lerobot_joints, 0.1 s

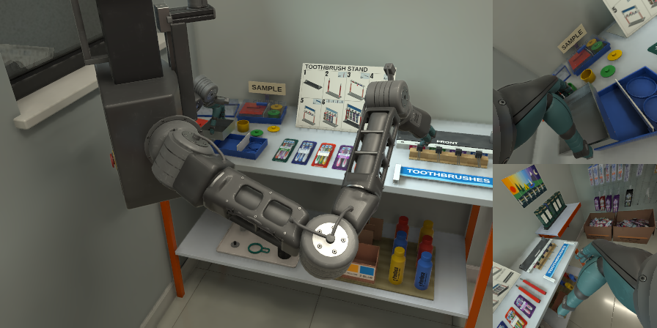R joints 57 51 -37 109 -117 75 -87, 606 -185 341, 18 74 -65, 86 -44 -27, 96, tips 15 -12 123, 21 106 124, 4 106 125, -13 107 122. L joints -20 17 35 135 1 -95 32, 313 539 98, -7 8 -99, -55 -83 -3, 96, tips 15 19 119, 21 -109 123, 4 -111 123, -12 -109 120. Torso joints 391. Base. Camera -86 -1053 871, 26 82 -51, 94 -33 -6
{"right_j1.pos": 56.6, "right_j2.pos": 50.8, "right_j3.pos": -36.9, "right_j4.pos": 109.1, "right_j5.pos": -117.1, "right_j6.pos": 74.9, "right_j7.pos": -87.0, "right_grip.pos": 100, "right_thumb_x.pos": 14.9, "right_thumb_y.pos": -12.0, "right_thumb_z.pos": 123.1, "right_index_x.pos": 21.1, "right_index_y.pos": 105.6, "right_index_z.pos": 124.2, "right_middle_x.pos": 3.9, "right_middle_y.pos": 106.3, "right_middle_z.pos": 125.3, "right_ring_x.pos": -12.5, "right_ring_y.pos": 106.7, "right_ring_z.pos": 121.6, "left_j1.pos": -20.2, "left_j2.pos": 17.4, "left_j3.pos": 35.2, "left_j4.pos": 134.8, "left_j5.pos": 0.9, "left_j6.pos": -95.5, "left_j7.pos": 31.8, "left_grip.pos": 100, "left_thumb_x.pos": 14.8, "left_thumb_y.pos": 18.9, "left_thumb_z.pos": 118.8, "left_index_x.pos": 21.2, "left_index_y.pos": -108.6, "left_index_z.pos": 122.8, "left_middle_x.pos": 4.2, "left_middle_y.pos": -111.1, "left_middle_z.pos": 123.4, "left_ring_x.pos": -11.9, "left_ring_y.pos": -109.3, "left_ring_z.pos": 120.4, "t1.pos": 391.1, "forward.pos": 0.0, "left.pos": 0.0, "turn_left.pos": 0.0}

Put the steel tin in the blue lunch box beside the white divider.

{"right_j1.pos": 56.4, "right_j2.pos": 50.9, "right_j3.pos": -36.9, "right_j4.pos": 109.3, "right_j5.pos": -117.1, "right_j6.pos": 74.8, "right_j7.pos": -86.9, "right_grip.pos": 100, "right_thumb_x.pos": 14.9, "right_thumb_y.pos": -12.0, "right_thumb_z.pos": 123.1, "right_index_x.pos": 21.1, "right_index_y.pos": 105.6, "right_index_z.pos": 124.2, "right_middle_x.pos": 3.9, "right_middle_y.pos": 106.3, "right_middle_z.pos": 125.3, "right_ring_x.pos": -12.6, "right_ring_y.pos": 106.7, "right_ring_z.pos": 121.6, "left_j1.pos": -15.2, "left_j2.pos": 18.6, "left_j3.pos": 28.4, "left_j4.pos": 132.8, "left_j5.pos": -3.3, "left_j6.pos": -98.8, "left_j7.pos": 34.8, "left_grip.pos": 100, "left_thumb_x.pos": 12.8, "left_thumb_y.pos": 12.8, "left_thumb_z.pos": 120.2, "left_index_x.pos": 21.1, "left_index_y.pos": -100.0, "left_index_z.pos": 125.5, "left_middle_x.pos": 4.1, "left_middle_y.pos": -105.0, "left_middle_z.pos": 124.4, "left_ring_x.pos": -12.3, "left_ring_y.pos": -108.0, "left_ring_z.pos": 120.8, "t1.pos": 391.7, "forward.pos": -0.1, "left.pos": -0.1, "turn_left.pos": 0.0}
